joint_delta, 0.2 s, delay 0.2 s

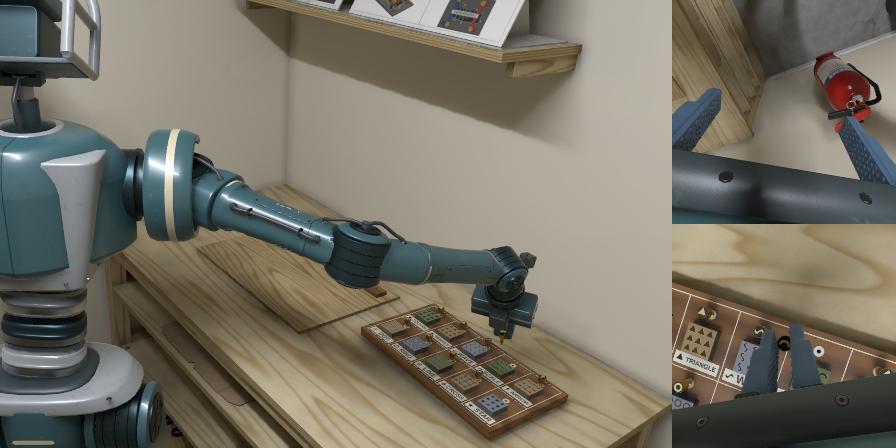R joints 103 124 -114 59 -69 51 -43, 102 -817 964, 43 -25 -87, -50 -87 0, 13. L joints 157 37 -113 101 -36 102 -121, 316 156 1373, 0 0 -100, 0 100 0, 110. Torso joints 490. Base. Camera -1032 -379 1688, 91 -8 -41, -7 -100 5

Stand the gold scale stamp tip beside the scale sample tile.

R572476452373533529396495 B500500500
